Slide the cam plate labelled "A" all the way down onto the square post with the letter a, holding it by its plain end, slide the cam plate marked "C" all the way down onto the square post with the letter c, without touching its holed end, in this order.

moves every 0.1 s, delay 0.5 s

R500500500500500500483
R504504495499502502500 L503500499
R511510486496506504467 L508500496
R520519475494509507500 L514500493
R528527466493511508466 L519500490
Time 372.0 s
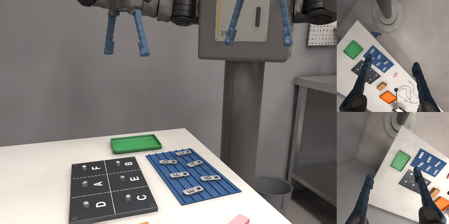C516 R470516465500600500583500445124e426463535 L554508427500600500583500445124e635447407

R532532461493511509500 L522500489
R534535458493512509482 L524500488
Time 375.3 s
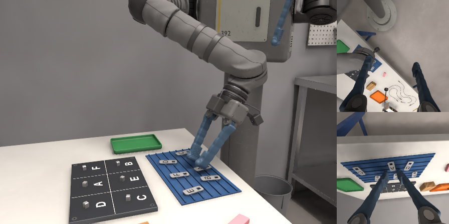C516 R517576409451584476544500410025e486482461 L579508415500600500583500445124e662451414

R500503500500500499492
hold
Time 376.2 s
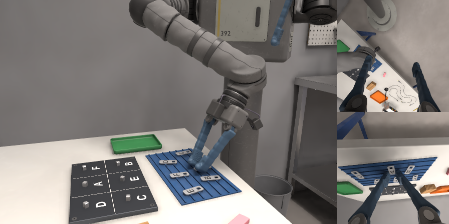C516 R518579409451584476544500410017e486484461 L579508415500600500583500445124e662451414

R499506499500500500497
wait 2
R499506499
hold
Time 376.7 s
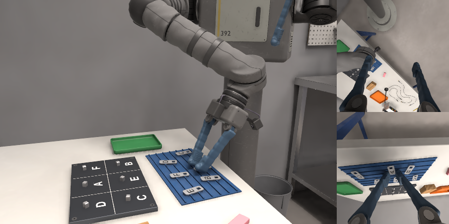C516 R518579409451584476544500410017e486484461 L579508415500600500583500445124e662451414

hold
hold
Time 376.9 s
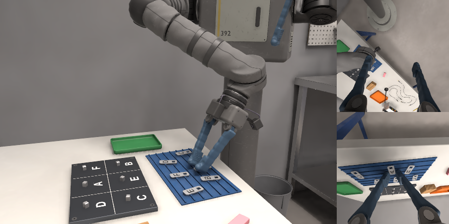C516 R518579409451584476544500410018e486484461 L579508415500600500583500445124e662451414

R499504500
R500503500500500500496
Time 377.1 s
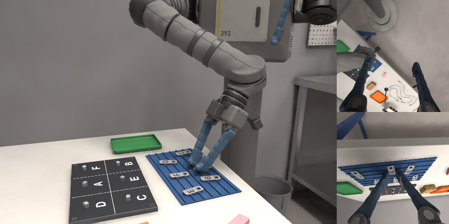C516 R518579409451584476544500410017e486484461 L579508415500600500583500445124e662451414

R500503500500500500509
hold
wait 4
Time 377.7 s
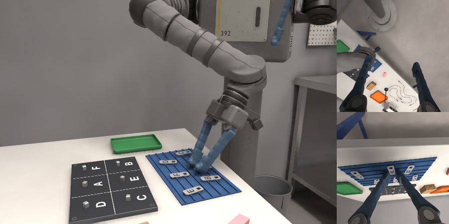C516 R518579409451584476544500410016e486484461 L579508415500600500583500445124e662451414

R500500500
R500498500
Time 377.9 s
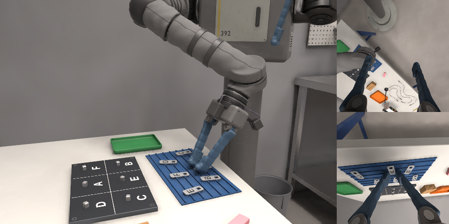C516 R518579409451584476544500410016e486484461 L579508415500600500583500445124e662451414

R500495500
R500491500
R500487500
R499485500
R500488500
R500493500
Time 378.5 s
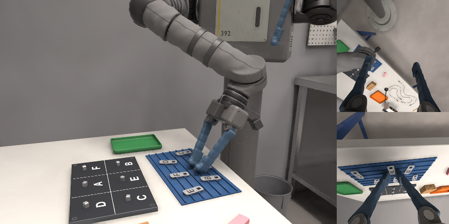C516 R518579409451584476544500410017e486484461 L579508415500600500583500445124e662451414

hold
hold
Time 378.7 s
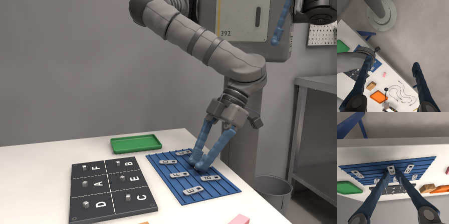C516 R518578409451584476544500410017e486483461 L579508415500600500583500445124e662451414

hold
R491493498500504500500
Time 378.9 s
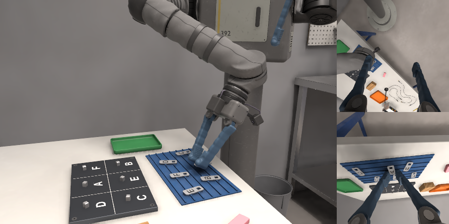C516 R518575409451584476544500410017e486481461 L579508415500600500583500445124e662451414

R481487495500508500500
R466484490500511500500e485493506
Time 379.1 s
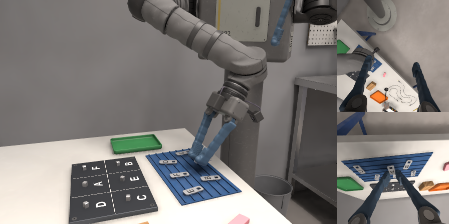C516 R518574409452584476544500410017e485480461 L579508415500600500583500445124e662451414

R456486486500512500500e481495508
R448489484500513500500e479498509
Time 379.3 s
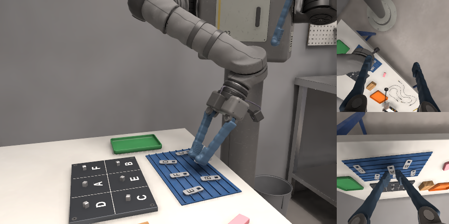C516 R518574409451584476544500410017e485479461 L579508415500600500583500445124e662451414

R444491483500513501500
R443493483500513501500
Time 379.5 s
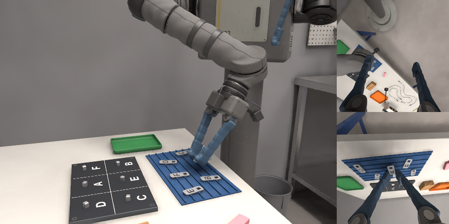C516 R516573408451584477542500409017e485479461 L579508415500600500583500445124e662451414

R443495482499512501500
R443496482499512500500
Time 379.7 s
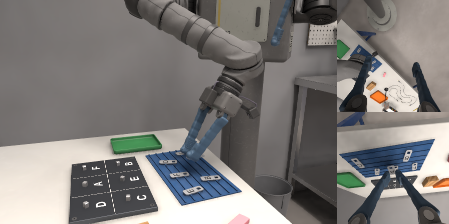C516 R511570407450584480536500407017e483478462 L579508415500600500583500445124e662451414

R443498483499512500500
R443499483500513500500
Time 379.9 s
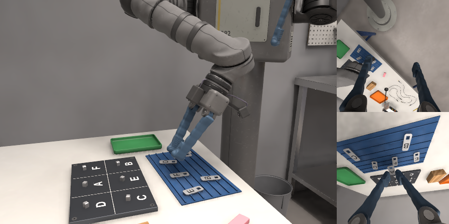C516 R502568404448584484529500404017e480477463 L579508415500600500583500445124e662451414

R443500483500513500500
R444501482500512500500
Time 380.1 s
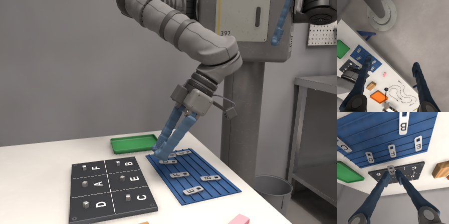C516 R493567401447584489522501402017e477477464 L579508415500600500583500445124e662451414

R445502483499512501500
R453503485499512501500
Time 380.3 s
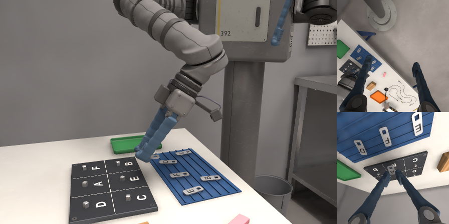C516 R483566398446584492515500401017e475477465 L579508415500600500583500445124e662451414

R464504489499511501500
R479503493499508501500
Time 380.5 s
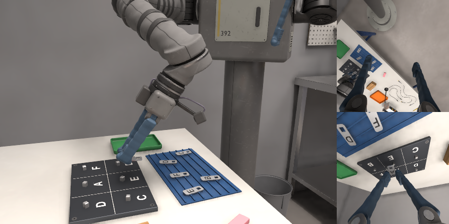C516 R473566395446584496507500400017e473478466 L579508415500600500583500445124e662451414

R490502497
hold
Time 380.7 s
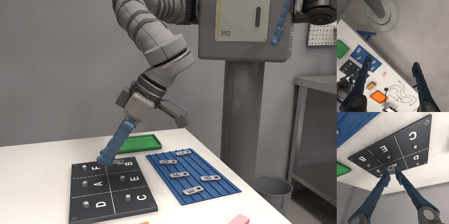C516 R464566392446584501500501400017e474480466 L579508415500600500583500445124e662451414

hold
hold
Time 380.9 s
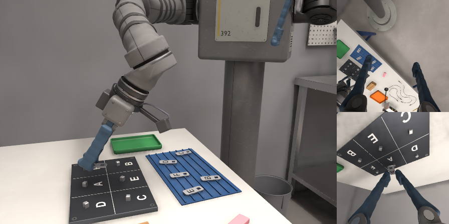C516 R456567390446584504492500400017e476483465 L579508415500600500583500445124e662451414

R502508501501504500500
R504516501501508499500
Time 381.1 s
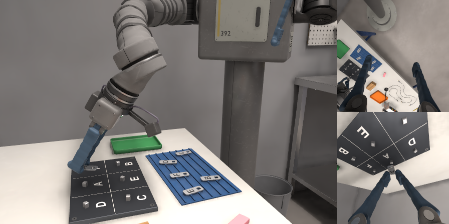C516 R453568389446584507487500401017e479486464 L579508415500600500583500445124e662451414

R505521501
R503519500500504500500
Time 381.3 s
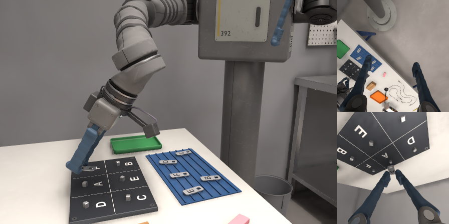C516 R452568389446584507487500401017e480487463 L579508415500600500583500445124e662451414

R501515500
R501513500
R501509500
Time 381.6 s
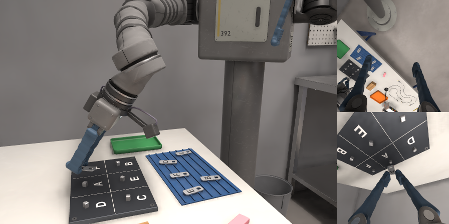C516 R452568389446584507486500401017e481487463 L579508415500600500583500445124e662451414

R500507500
R500507500500500500500
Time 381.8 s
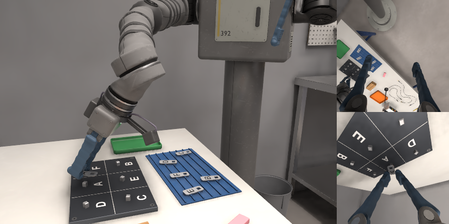C516 R453572389447584511481501402017e486492462 L579508415500600500583500445124e662451414

hold
hold
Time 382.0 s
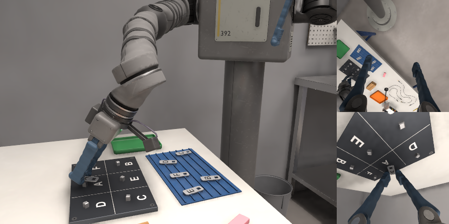C516 R453574389447584511480501402017e489494461 L579508415500600500583500445124e662451414

R500505500500500500507
hold
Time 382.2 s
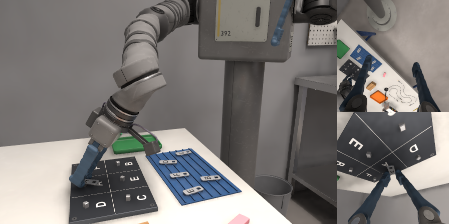C516 R453576389447584511480500402017e490495461 L579508415500600500583500445124e662451414

hold
hold
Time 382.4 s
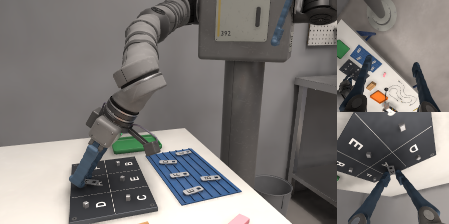C516 R453576389447584511480500402017e490496461 L579508415500600500583500445124e662451414

hold
hold
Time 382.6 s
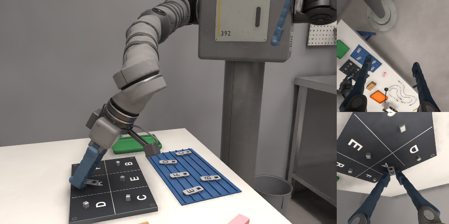C516 R453576389447584511480500402018e491496461 L579508415500600500583500445124e662451414

R501503500500500500490
hold
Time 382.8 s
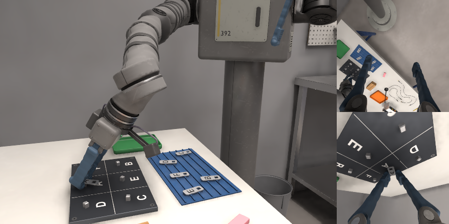C516 R453576389447584511479500402017e491496461 L579508415500600500583500445124e662451414

hold
hold
hold
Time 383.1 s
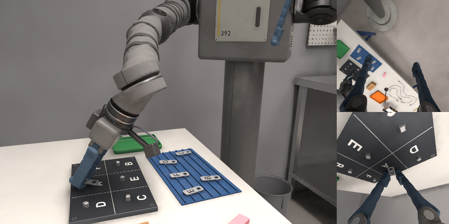C516 R453576389447584511479500402017e491496461 L579508415500600500583500445124e662451414

hold
R500500500
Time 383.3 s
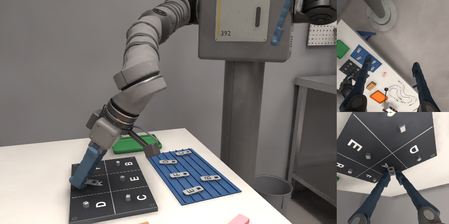C516 R453576389447584511479500402017e491496461 L579508415500600500583500445124e662451414

R499498500
R493497502
R486497503
R484499504
R487501503
hold
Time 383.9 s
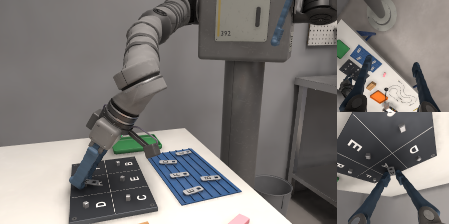C516 R453576389447584511479500402016e491496461 L579508415500600500583500445124e662451414

hold
hold
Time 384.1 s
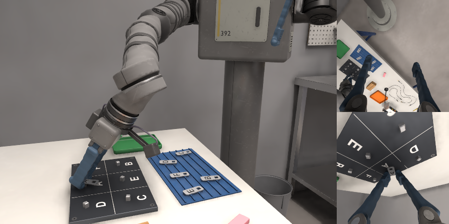C516 R453576389447584511479500402016e490496461 L579508415500600500583500445124e662451414

hold
hold
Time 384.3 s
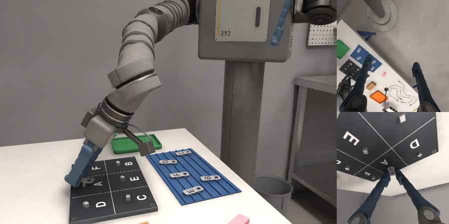C516 R450576390447584511479500402016e488495462 L579508415500600500583500445124e662451414

R500500500500500502500
R500500500500500503500
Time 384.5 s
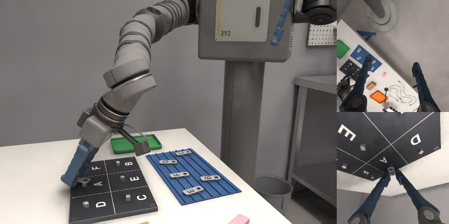C516 R448576390447584511479500402016e487495462 L579508415500600500583500445124e662451414

R500501500500500503500
R500502500
hold
R500502500
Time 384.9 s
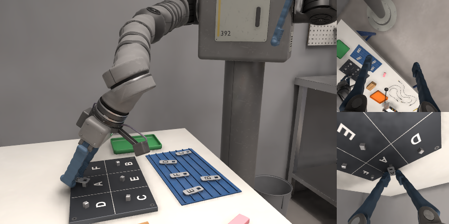C516 R448576390447584511479500402016e487495462 L579508415500600500583500445124e662451414

R500503500500500501500
R500503500501500502500
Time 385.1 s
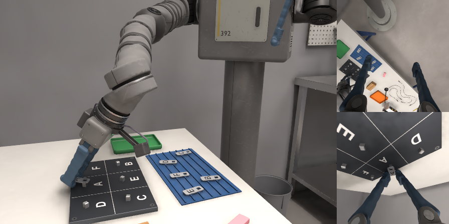C516 R448576390445583511479500402016e487496462 L579508415500600500583500445124e662451414

R500503500502500504500
R500501500502500505500
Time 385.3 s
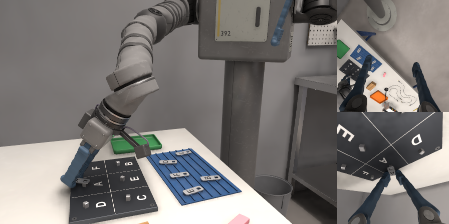C516 R448576390444582511479500402016e488496462 L579508415500600500583500445124e662451414

hold
hold
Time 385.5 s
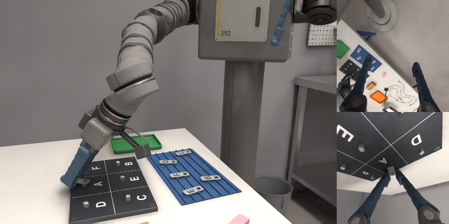C516 R448577390444582511479499402016e488496462 L579508415500600500583500445124e662451414

R500501500500499501500
hold
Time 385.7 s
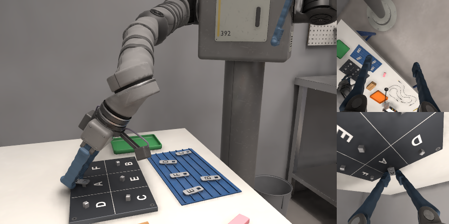C516 R448577390443582512479500402017e489497462 L579508415500600500583500445124e662451414

hold
hold
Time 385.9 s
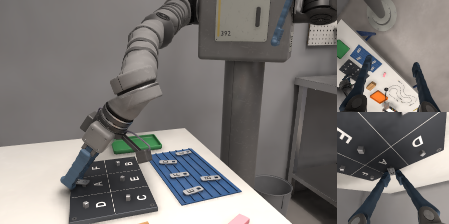C516 R448577390441580513479500402016e493499461 L579508415500600500583500445124e662451414

hold
R500500500501500505500
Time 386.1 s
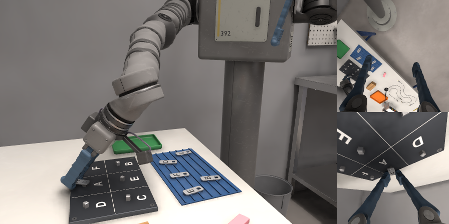C516 R448577390440579513479500402016e494500461 L579508415500600500583500445124e662451414

R500500500502500507500e534519498
Re533518498
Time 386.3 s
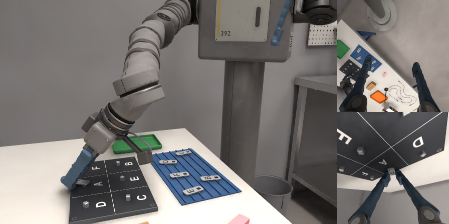C516 R448577390440579513480500402016e493499461 L579508415500600500583500445124e662451414

R500500500
hold
R500500500500500501500
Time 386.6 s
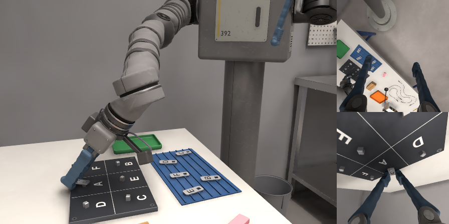C516 R448577390440579513480500402016e493499461 L579508415500600500583500445124e662451414

hold
hold
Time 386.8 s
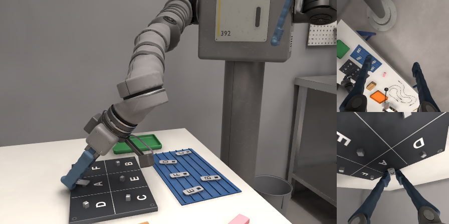C516 R448577390436576513480500402016e497501461 L579508415500600500583500445124e662451414

R500501500500500500510
R500501500500500500509
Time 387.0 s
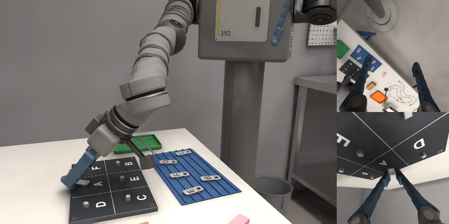C516 R448577390435575514480500402016e501503460 L579508415500600500583500445124e662451414

hold
hold
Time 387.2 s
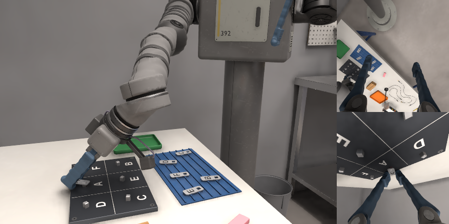C516 R448577390435575514479500402016e502504460 L579508415500600500583500445124e662451414

hold
hold
hold
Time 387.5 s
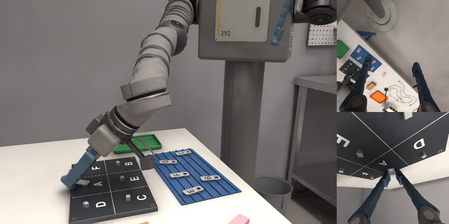C516 R448577390435575514479500402016e502504460 L579508415500600500583500445124e662451414

hold
R501496499500498500500e473484501
